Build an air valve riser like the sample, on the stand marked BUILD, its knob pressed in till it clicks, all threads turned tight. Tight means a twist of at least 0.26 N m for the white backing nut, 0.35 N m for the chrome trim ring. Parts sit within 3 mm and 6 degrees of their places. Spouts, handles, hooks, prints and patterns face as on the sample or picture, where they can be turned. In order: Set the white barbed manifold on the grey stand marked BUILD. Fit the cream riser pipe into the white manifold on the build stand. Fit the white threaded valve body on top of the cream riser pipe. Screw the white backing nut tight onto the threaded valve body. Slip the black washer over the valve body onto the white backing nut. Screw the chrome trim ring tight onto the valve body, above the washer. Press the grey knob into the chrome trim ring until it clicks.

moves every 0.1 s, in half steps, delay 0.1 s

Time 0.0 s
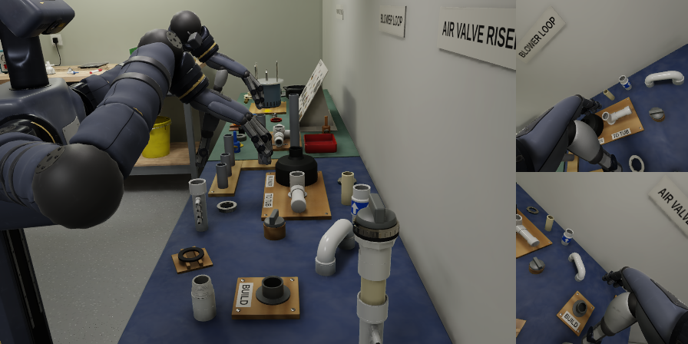C520 R485560443500600500599500513096t515488623i521606624m504606625r487607622l472604602e448540365 L483554527500600500401500487096t515512623i521394624m504394625r487393622l472396602e431527597

hold
R500496500 L500496500
R500486500e500486500 L500486500e500486500
R500472500e500472500 L500472500e500472500
R500460500e500460500 L498460500e500460500
R498450500e500454502 L498450500e500454500
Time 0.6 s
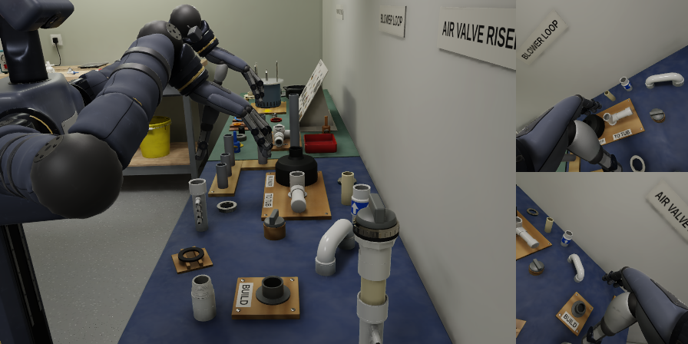C520 R485556443500600500599500513096t515488623i521606624m504606625r487607622l472604602e448537365 L483549527500600500401500487096t515512623i521394624m504394625r487393622l472396602e431524597

R498446500e502452502 L500446500e500452498
R500454500e500456500 L500454500e500456500
R500456500e500458500 L500456500e500458500
R500460500e500460500 L500460500e500460500
R500462500e500460500 L500462500e500460500
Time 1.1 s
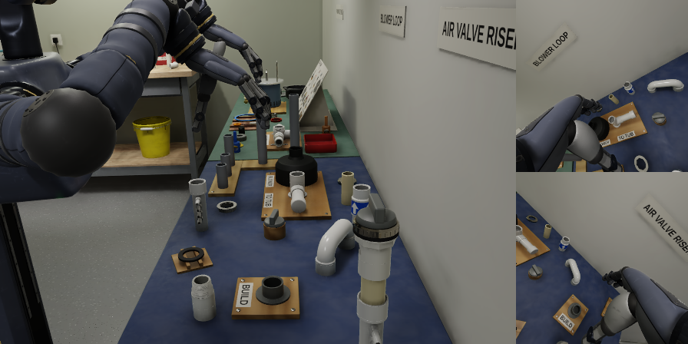C520 R485541443500600500599500513096t515488623i521606624m504606625r487607622l472604602e448523365 L483535527500600500401500487096t515512623i521394624m504394625r487393622l472396602e431510597

R500460500e500458500 L500460500e500458500
R500456500e500458500 L500456500e500458500
R500460500e500460500 L500460500e500460500
R498460500e500460500 L500462500e500460500
R498460500e500460500 L500460500e500460500
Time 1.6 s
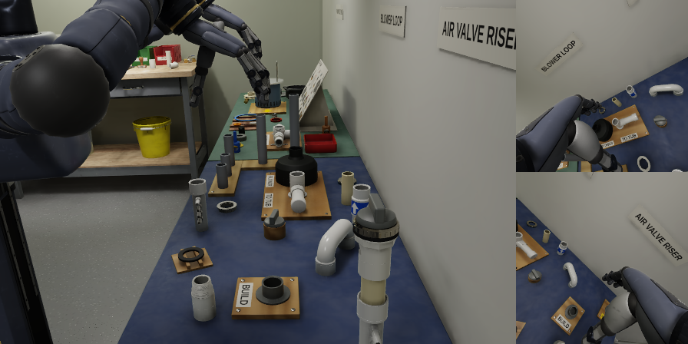C520 R485530443500600500599500513096t515488623i521606624m504606625r487607622l472604602e448511365 L483524527500600500401500487096t515512623i521394624m504394625r487393622l472396602e431499597

R500464500e500462500 L498462500e500462500
R500474500e498466498 L498474500e500466502
L500490500
hold
hold
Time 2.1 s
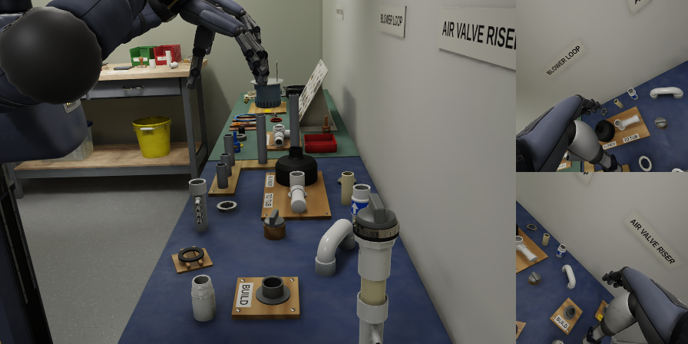C520 R485525443500600500599500513096t515488623i521606624m504606625r487607622l472604602e448505365 L483519527500600500401500487096t515512623i521394624m504394625r487393622l472396602e431492597

hold
hold
hold
B502500491
L500498500 B504500475
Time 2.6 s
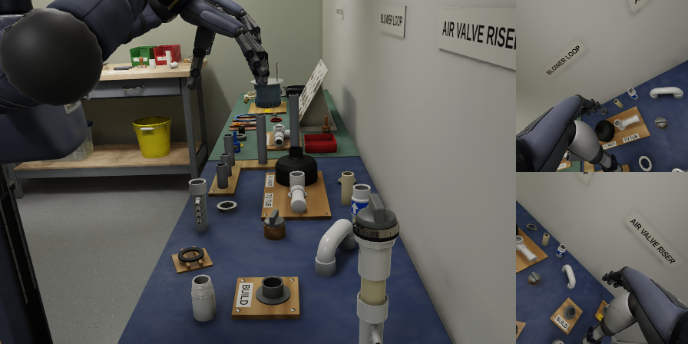C520 R484525442500600500599500512096t515488623i521606624m504606625r487607622l472604602e447505364 L483519526500600500401500488096t515512623i521394624m504394625r487393622l472396602e432492597

B507500457
R502500494 L504500494 B510500444
B511499437
B511499437
B510499445
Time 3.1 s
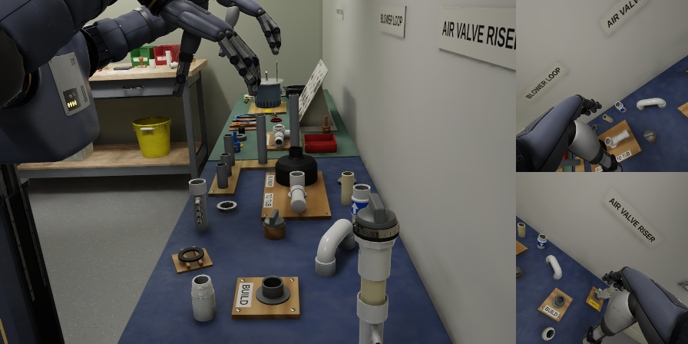C520 R480525419500600500600500492096t515488623i521606624m504606625r487607622l472604602e427505351 L496519502500600500400500508096t515512623i521394624m504394625r487393622l472396602e459492581

B508500458
B505500474
hold
R499500504 L497498505
hold
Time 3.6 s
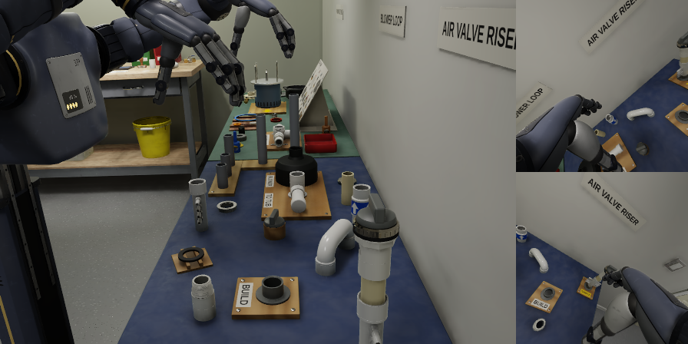C520 R477525410500600500599500483096t515488623i521606624m504606625r487607622l472604602e418505346 L500519491500600500401500517096t515512623i521394624m504394625r487393622l472396602e470492573

hold
hold
hold
hold
Li499500500m500513500r500505501
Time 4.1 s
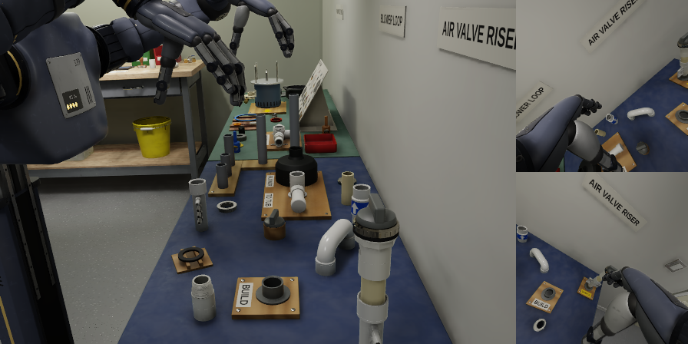C520 R477525410500600500599500484096t515488623i521606624m504606625r487607622l472604602e418505347 L499518491500600500401500516096t515512623i521394624m504394625r487393622l472396602e470492574

Li497500500m500539491r500528499l501515506
Li495500500m501557468r501560478l505546502
Li495500500m502547453r502559452l507563478
Lm502524459r503535447l506548454
Lr502509466l503520458
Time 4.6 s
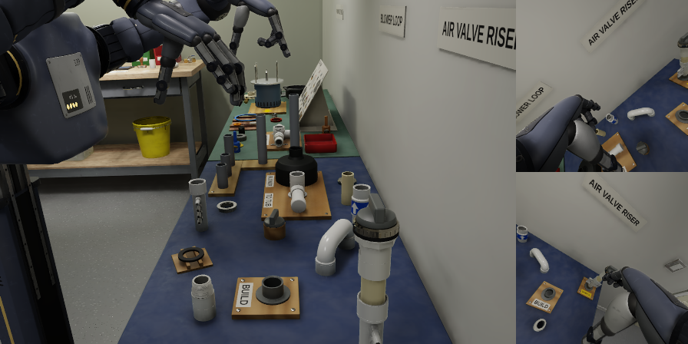C520 R477525411500600500599500484096t515488623i521606624m504606625r487607622l472604602e418505347 L499518491500600500401500516072t515512623i515395624m506456581r490460579l478460584e470492574

Ll500501478
Lr500500497l500498494
Ll500499497
Ll501500498
hold
Lt500499500i500502501
L489508505500508500500t500491502i500515502
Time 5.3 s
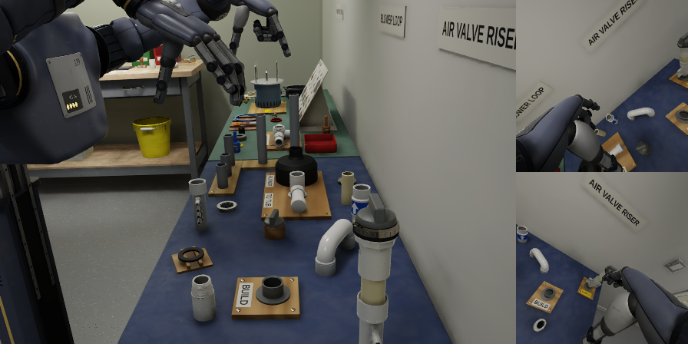C520 R477525411500600500599500484096t515488623i521606624m504606625r487607622l472604602e418505347 L499518492500600500401500516071t515512623i515395624m506457575r490460566l479461560e470492574

L474518512500522500500t500489501i500517501
L458532520500538500500t500489501i500510501
L445544526500554500500t500485501i500509501m500500498r500500498l500500498
L440554530500564500500t500498500i500501500m500499500r501500500l500500499
L440558530498566501500t500498500
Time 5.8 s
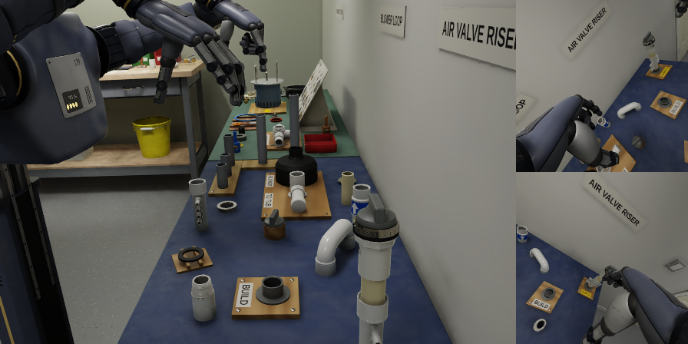C520 R477525411500600500599500484096t515488623i521606624m504606625r487607622l472604602e418505347 L488528497501600500415500553045t515495625i515414626m506457573r490460565l478461559e462502588

L439560528499564502500t500483499i501516499m500500499r500499499l501500499
L441562526501564502500t500498500i500499500m500501500r499500500l500500501
L443566525500566500500t500489500i500509500m500500499r500500499l500500499
L447568526500566500500t500509499i500490499m500500501r500500501l500500501e439532543
L451572525500564500500i500494499e447524534
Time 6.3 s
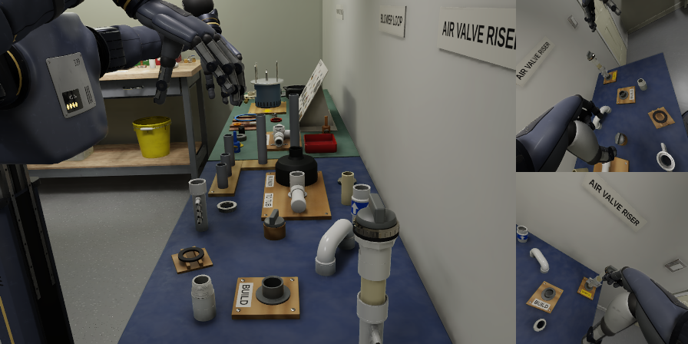C520 R477525411500600500599500484096t515488623i521606624m504606625r487607622l472604602e418505347 L472546504501600500461500592034t515488625i515419626m506456573r490460565l478461559e446514602

L452574522501566502500e461524524
L456576519501566502500t500503500e475522515
L461578517500566500500
L465582516500566500500
L469584515500566500500
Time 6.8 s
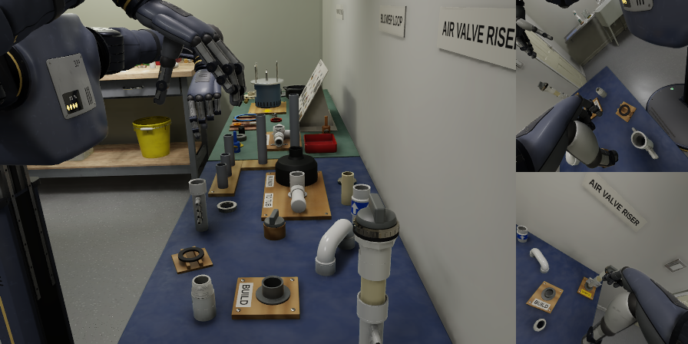C520 R477525411500600500599500484096t515488623i521606624m504606625r487607622l472604602e418505347 L461567509500600500520500598046t515495624i515412625m506456574r490460566l479461560e440520606

L477582513500566500500
L484576509500566500500
L488566503500564500500
L494554502500564500500
L496540501499558498500e544520464
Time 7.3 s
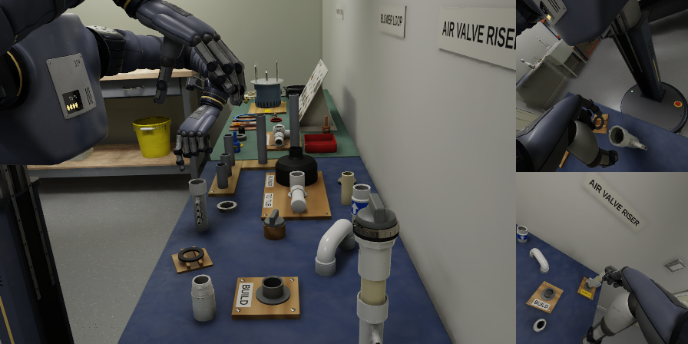C520 R477525411500600500599500484096t515488623i521606624m504606625r487607622l472604602e418505347 L456585511500600500568500573046t515495624i515412625m506456574r490460566l479461560e448528601

L498526501499544498500
L501514502500526500500
hold
L500500500500502500500
hold
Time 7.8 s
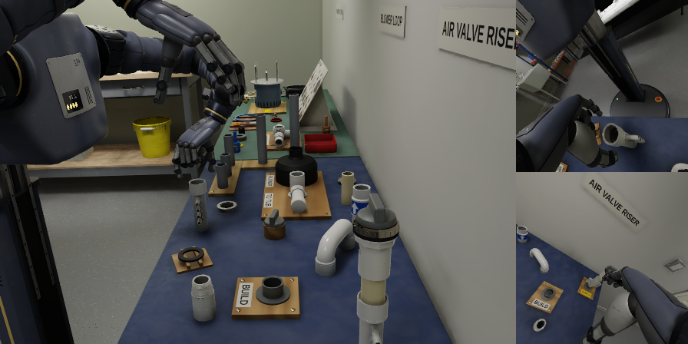C520 R477525411500600500599500484096t515488623i521606624m504606625r487607622l472604602e418505347 L456590512500600500586500551046t515495624i515412625m506456574r490460566l479461560e455531594

Lt500499500i500502500
L500512500t500495500i500507500
L499532498
L499540498t500496500i500506500
L500536500t500496500i500505500
L500524500t500496500i500505500
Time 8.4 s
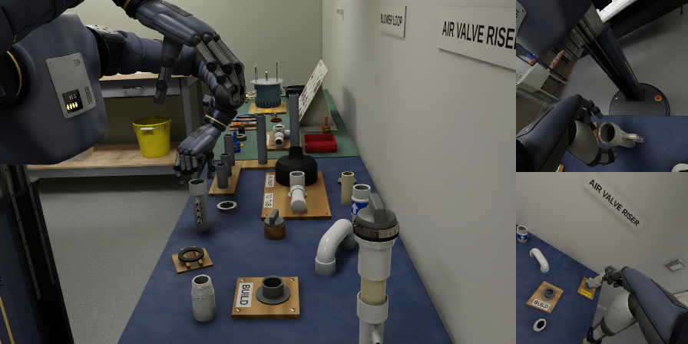C520 R477525411500600500599500484096t515488623i521606624m504606625r487607622l472604602e418505347 L456595511500600500586500551038t515491624i515419625m506456574r490460566l479461560e455534593

L500512500t500496500i500505500
L500504500t500496500i500505500
Lt500496500i500504500
Lt500496500i500504500
Lt500496500i500504500
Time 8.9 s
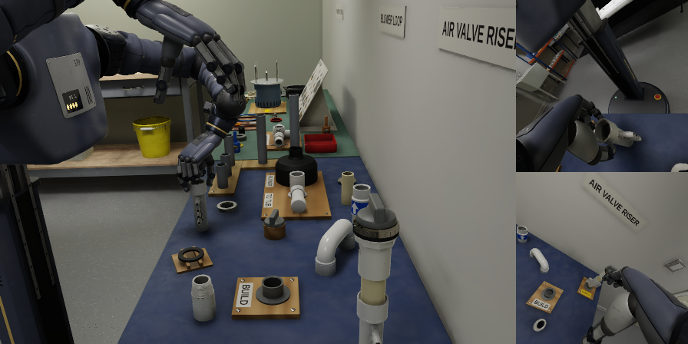C520 R477525411500600500599500484096t515488623i521606624m504606625r487607622l472604602e418505347 L456599511500600500586500551028t515485624i515426625m506456574r490460566l479461560e455535593

Lt500496500i500504500
Lt500499500i499500500
Lt500494499i500505499m500500499r500500499l500500499
Lt500489498i501510498m500500497r500500497l500500497
Lt501486498i502514497l501500497
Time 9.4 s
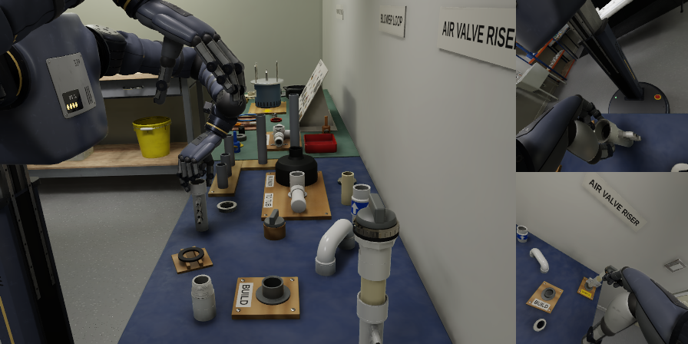C520 R477525411500600500599500484096t515488623i521606624m504606625r487607622l472604602e418505347 L456599511500600500586500551024t515481624i515428625m506456573r490460565l478461559e455535593

Lm500500497r500500497
Lt501486498i502515497m500500497r500500497l501499498
L500494500m500500497l501500498
L500484500m500500497r500500497l500500498
L507468488m500500497r500500497l500500498
L516454470
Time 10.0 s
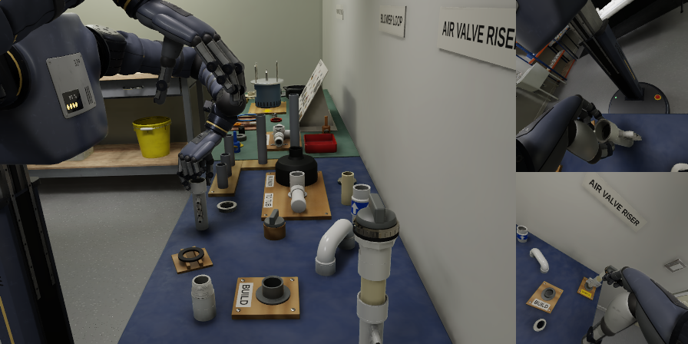C520 R477525411500600500599500484096t515488623i521606624m504606625r487607622l472604602e418505347 L456596511500600500586500551023t515481624i516429625m506456568r490460560l479460555e456534593

L529450448500502500500m500500497r500499497l500499498
L540456430e561490437
L545464418502502499500
L548472413500502500500m500499498r499499499l500499499
L548476413500504500500
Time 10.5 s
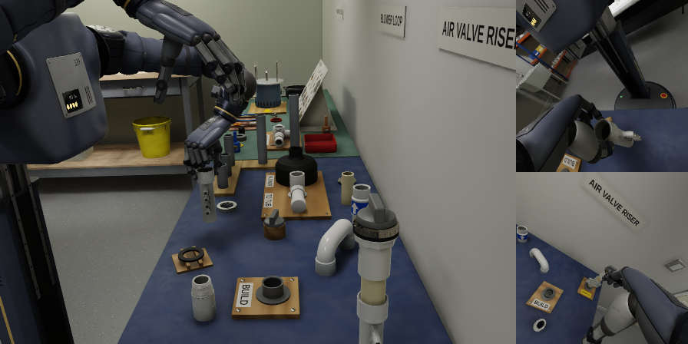C520 R477525411500600500599500484096t515488623i521606624m504606625r487607622l472604602e418505347 L466585494500600501587500550023t515481624i516429625m506456564r490459557l479459552e471533576

L546480414
L546484414499502498500r500499499l500499499
L548486413499502498500e536492408
L550488413e530492404
L550492413498504499500e524494402
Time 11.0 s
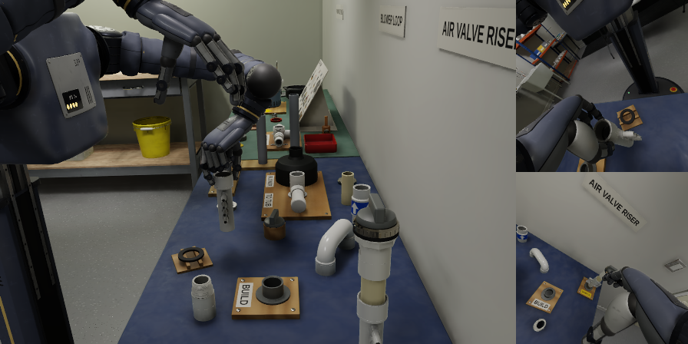C520 R477525411500600500599500484096t515488623i521606624m504606625r487607622l472604602e418505347 L479580471500600501588500547024t515481624i516429625m506455563r490458556l478458551e481532551

L547496411e517490401
L547498411499502498500
L548500413499502498500
L548506415499504498500
L544512423
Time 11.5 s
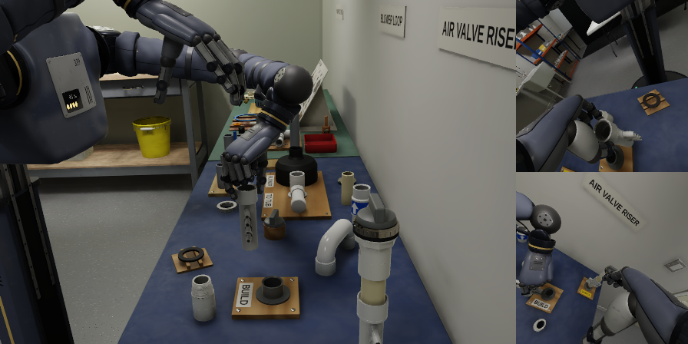C520 R477525411500600500599500484096t515488623i521606624m504606625r487607622l472604602e418505347 L492580447500600500589500545024t515481624i516429625m506455563r490458556l478458551e483530522

L537518433499502498500
L528522452499502498500
L517526472
L509522489499502498500
L503510497
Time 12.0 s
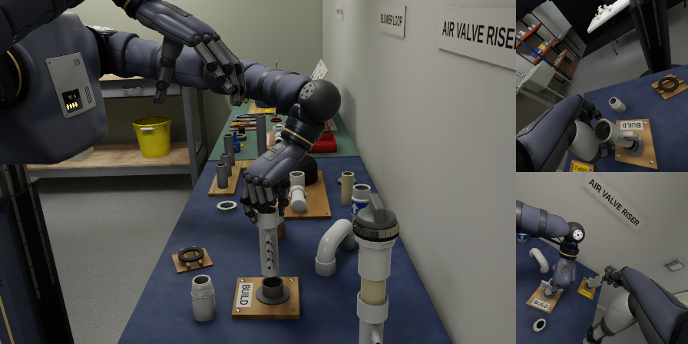C520 R477525410500600500599500484096t515488623i521606624m504606625r487607622l472604602e418505347 L500585433500600500590500543024t515481624i516429625m506455563r490458556l478458551e478531502

hold
hold
hold
L501504502500502500500
L501510502498506501500
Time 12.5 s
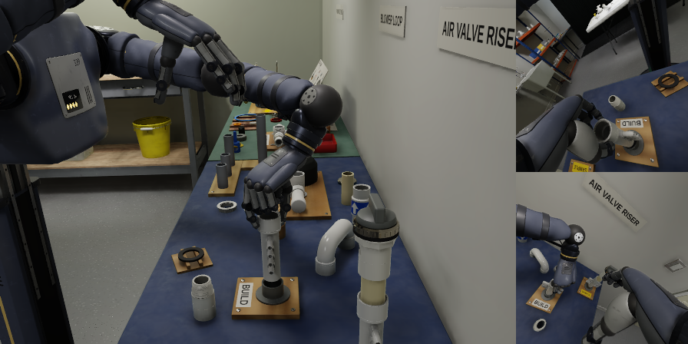C520 R477525410500600500599500484096t515488623i521606624m504606625r487607622l472604602e418505347 L500586433500600500591500542024t515481624i516429625m506455563r490458556l478458551e478531502

L500512500
L500514500
L501520502
L501526502
L500526500
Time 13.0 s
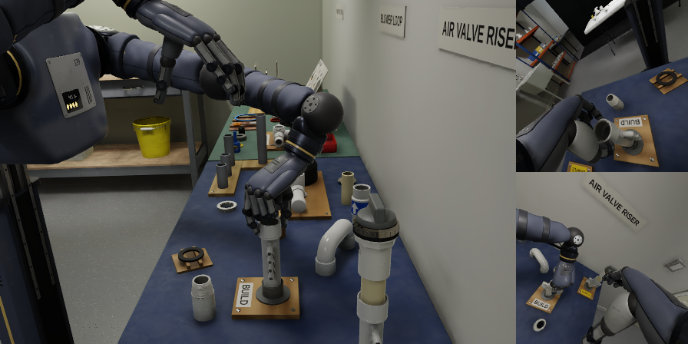C520 R477525410500600500599500484096t515488623i521606624m504606625r487607622l472604602e418505347 L500590433500600499592500540024t515481624i516429625m506455563r490458556l478458551e477534500

L500520500
L500514500
L500508500
hold
L500502500
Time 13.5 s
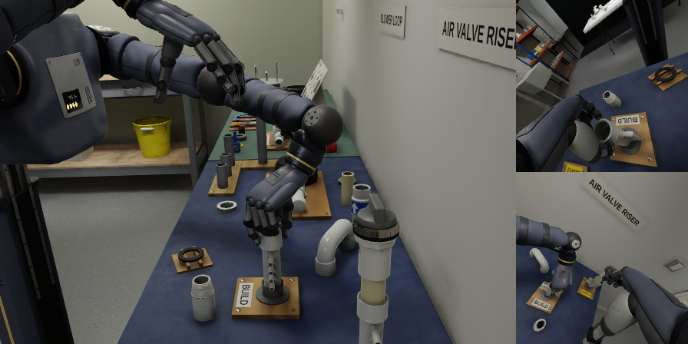C520 R477525411500600500599500484096t515488623i521606624m504606625r487607622l472604602e418505347 L500595433500600499592500540024t515481624i516429625m506455563r490458556l478458551e476535499

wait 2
Lt500489498i501511498r500499500
Lt500496499i500504499r500499500
Lt500501500i500499500r500501500
Lt500502500i500498500r500501500
Lt500503500i500497500
Lt500504500i500496500
Lt500510500i500488500m500501505r500500503l500502503
Lt500507500m500502507r500501503l501503505
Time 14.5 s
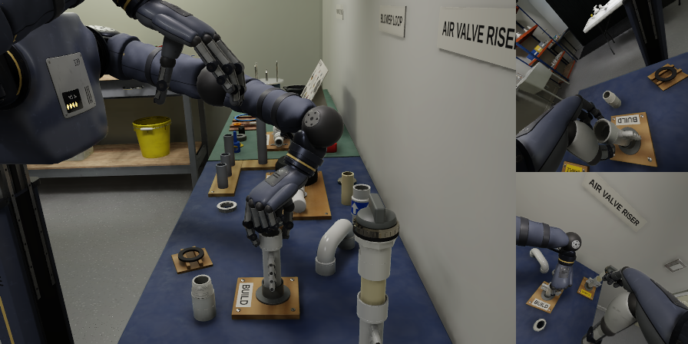C520 R477525410500600500599500484096t515488623i521606624m504606625r487607622l472604602e418505347 L500595433500600499592500540030t515486624i515425625m506455563r490458556l478458551e476535499

L498498501m500502508r500501507l500501503
Lm500500506l501502503
Lm500499504l501502503
Lr500500502
L500498500r500500502l500500502
